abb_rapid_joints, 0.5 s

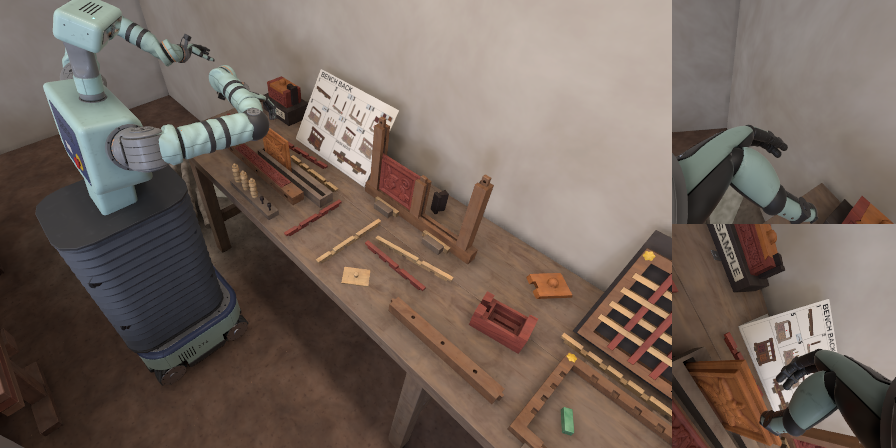R joints 88 29 -67 95 95 -142 118, 545 -57 200, 1 -48 -88, 100 1 0, 38, tips 13 14 104, 20 64 105, 6 64 105. L joints 124 88 -125 129 52 -85 -152, 561 341 301, 84 -23 -50, -26 -96 0, 70, tips 13 2 104, 20 -80 105, 6 -80 105. Torso joints 215. Base. Camera -118 -1205 1001, 46 52 -72, 75 -66 0
T_ROB_R: MoveAbsJ [88.3,29.0,-67.5,95.1,94.9,-142.0,118.4], vmax, fine, tool0;
T_ROB_R: g_MoveTo 37.8;
T_ROB_R: Set_thumb [13.0,13.9,104.2];
T_ROB_R: Set_index [20.4,64.1,105.1];
T_ROB_R: Set_middle [5.5,64.5,105.1];
T_ROB_L: MoveAbsJ [124.1,88.0,-124.6,128.8,51.7,-84.8,-151.9], vmax, fine, tool0;
T_ROB_L: g_MoveTo 69.6;
T_ROB_L: Set_thumb [12.8,1.8,104.3];
T_ROB_L: Set_index [20.0,-80.4,105.5];
T_ROB_L: Set_middle [5.6,-80.2,105.3];
Set_torso [214.6];
Set_base [0.0,0.0,0.0];

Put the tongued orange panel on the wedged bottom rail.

T_ROB_R: MoveAbsJ [84.5,30.3,-68.2,96.5,89.3,-139.2,117.0], vmax, fine, tool0;
T_ROB_R: g_MoveTo 26.2;
T_ROB_R: Set_thumb [13.0,24.4,103.2];
T_ROB_R: Set_index [19.4,59.8,105.1];
T_ROB_R: Set_middle [5.5,59.9,104.1];
T_ROB_L: MoveAbsJ [124.1,87.9,-124.6,128.8,51.7,-84.9,-151.8], vmax, fine, tool0;
T_ROB_L: g_MoveTo 69.7;
T_ROB_L: Set_thumb [12.9,1.5,104.3];
T_ROB_L: Set_index [20.0,-80.4,105.4];
T_ROB_L: Set_middle [5.6,-80.8,105.3];
Set_base [0.0,-0.1,0.0];
